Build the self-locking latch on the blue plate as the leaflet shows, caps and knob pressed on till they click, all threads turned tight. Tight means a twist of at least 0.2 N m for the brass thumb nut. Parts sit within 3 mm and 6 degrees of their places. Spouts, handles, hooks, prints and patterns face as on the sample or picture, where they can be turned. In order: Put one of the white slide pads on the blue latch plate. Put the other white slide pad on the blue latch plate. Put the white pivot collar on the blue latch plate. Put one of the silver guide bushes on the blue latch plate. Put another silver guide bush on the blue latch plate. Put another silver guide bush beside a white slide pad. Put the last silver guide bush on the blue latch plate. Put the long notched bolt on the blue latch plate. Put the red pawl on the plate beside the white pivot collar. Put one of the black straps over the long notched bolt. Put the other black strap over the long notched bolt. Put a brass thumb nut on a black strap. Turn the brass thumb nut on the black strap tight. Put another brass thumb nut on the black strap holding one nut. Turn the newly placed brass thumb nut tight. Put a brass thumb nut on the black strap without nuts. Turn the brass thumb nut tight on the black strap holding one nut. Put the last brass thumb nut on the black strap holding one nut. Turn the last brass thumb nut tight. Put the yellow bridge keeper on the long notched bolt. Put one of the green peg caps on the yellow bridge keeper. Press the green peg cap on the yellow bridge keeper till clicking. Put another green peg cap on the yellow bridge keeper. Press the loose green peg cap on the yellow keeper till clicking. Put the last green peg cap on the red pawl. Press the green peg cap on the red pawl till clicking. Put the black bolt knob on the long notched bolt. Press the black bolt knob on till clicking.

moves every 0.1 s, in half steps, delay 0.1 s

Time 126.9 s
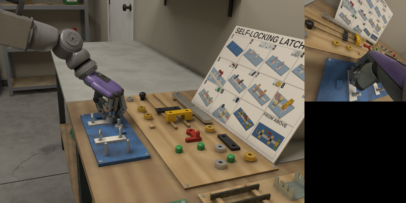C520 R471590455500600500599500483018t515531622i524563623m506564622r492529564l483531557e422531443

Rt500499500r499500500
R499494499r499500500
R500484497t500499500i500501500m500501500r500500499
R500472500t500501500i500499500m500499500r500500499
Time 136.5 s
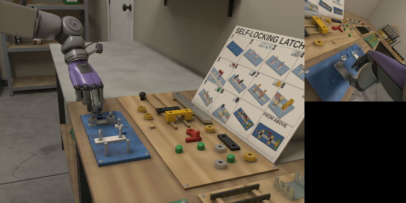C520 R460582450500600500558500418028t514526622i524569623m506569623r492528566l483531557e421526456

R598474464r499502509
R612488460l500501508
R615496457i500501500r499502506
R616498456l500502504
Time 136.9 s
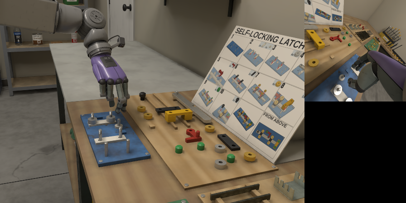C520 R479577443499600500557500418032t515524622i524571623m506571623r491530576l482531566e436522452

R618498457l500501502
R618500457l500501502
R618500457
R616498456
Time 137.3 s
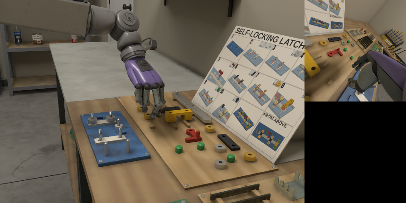C520 R504577434499600500557500418033t515524622i524572623m506571623r491532578l482532569e463522445

R616498456
R616500456l500500501
R611506459
R598510464
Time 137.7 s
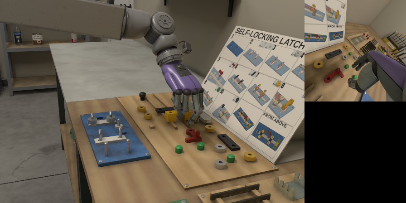C520 R524577427499600500557500418033t515524622i524572623m506571623r491532578l482532569e479522440

R574516474l500500501
R546518483
R520516491
hold
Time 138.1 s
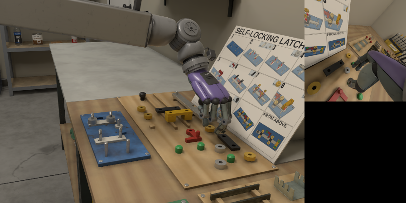C520 R538581422500600500557500418033t515524622i524572623m506571623r491532578l482532570e495526436

R500500500
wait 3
R499498499
hold
hold
R506504494
R512514487
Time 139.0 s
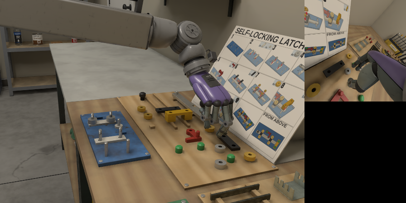C520 R538582422500600500558500418033t515524622i524572623m506571623r491532578l482532570e495527436

R518532484
R518546484
R512546490
R506534494t500501500i500499500m500498500
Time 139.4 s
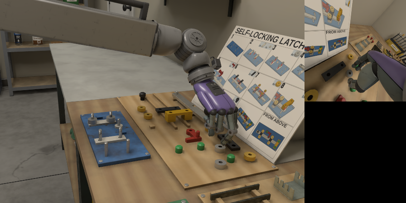C520 R541587420500600500557500418033t515524622i524572623m506571623r491532578l482532570e498532434

R499518499t500505500i500496500m500494500
R496508499t500508500i500492500m500491500
Rt500510500i500490500m500495500
R499498499t500504500i500495500m500494500
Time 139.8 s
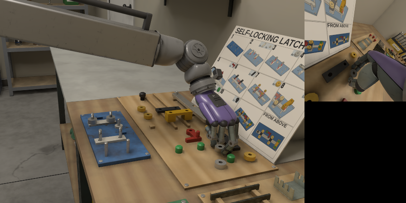C520 R542592419500600500558500418025t515527622i524568623m506566623r491532578l482532570e499536433

Rt500499500m500499500
Rt500504498i499498499m500496498
Rt501510497i499496499m500496498r500499496l501499497
Rt502513496i499495499m500494498l502499496
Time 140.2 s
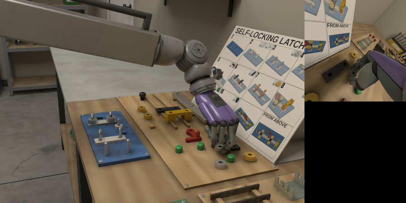C520 R542592419500600500557500418019t515529622i524564623m506563623r491532578l482532570e499536433

Ri499495499m500495498r500499496
Rt501512496i499494499m500494498r500499496l502500496
Rr500499496l501500496
Rr500499496
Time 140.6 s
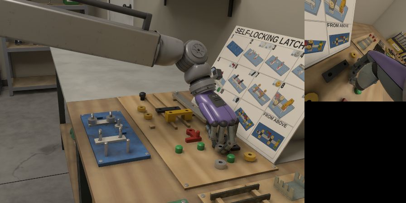C520 R542592419500600500558500418017t516531622i524564623m506563623r491530574l483531565e499536433

Rr500499496l501499496
R497498500r500499496l501500496
hold
Rr500499496l500500497
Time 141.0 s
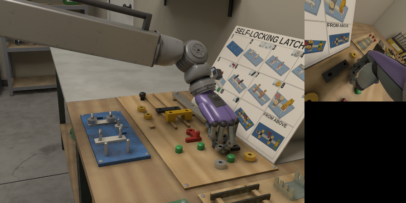C520 R542592419500600500557500418017t515531622i524564623m506563623r491529570l484531559e499536433

Rr500500496
hold
Rr500500496
R497494500
R497484500
R497466500
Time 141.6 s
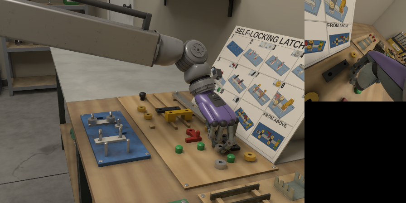C520 R542592419500600500557500418017t515531622i524564623m506563623r492528565l483531556e499536433

R493444499
R472434501
R444436504
R414452506
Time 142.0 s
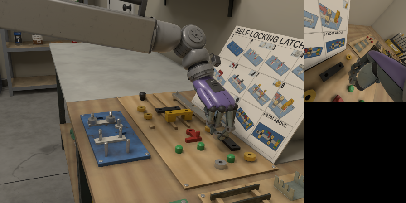C520 R537581419500600500558500418017t515531622i524564623m506563623r492528565l483531556e494526433

R397470507
R388486507
R384496506
R383498507501500501500
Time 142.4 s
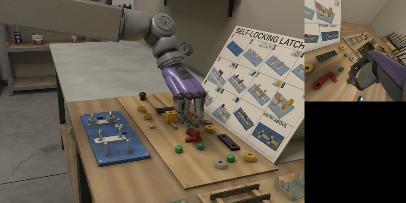C520 R519577421501600500558500418017t515531622i524564623m506563623r492528565l483531556e479523434

R381498509
R384498509
R383500507
R383500507
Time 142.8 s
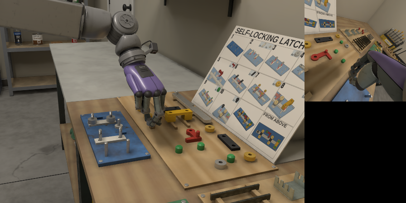C520 R497577423501600500558500418017t515531622i524564623m506563623r492528565l483531556e457522434

R384502506
R391504507
R408510507
R432514505
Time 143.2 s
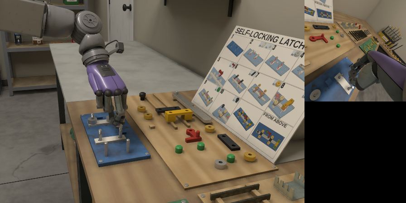C520 R473578424501600500558500418017t515531621i524564623m506563623r492528565l483531556e431522434

R458516501
R479512499
hold
hold
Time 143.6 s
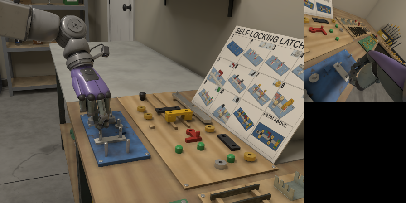C520 R467581425500600500558500418017t515531621i524564623m506563623r492528565l483531556e426524434

hold
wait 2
R499504499
R500508497
R500510497
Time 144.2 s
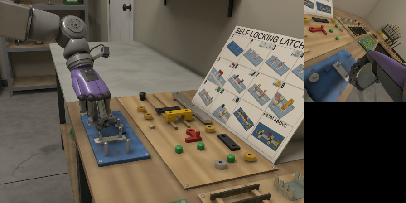C520 R467581425500600500558500418017t515531621i524564623m506563623r492528565l483531556e426524434

R500512497
R499522499
R499532499
R499534499
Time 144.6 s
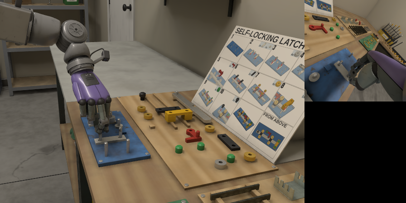C520 R468584424500600500558500418017t515531621i524564623m506563623r492528565l483531556e427527434

R499526499t501510497i499493499
R499514499
hold
hold
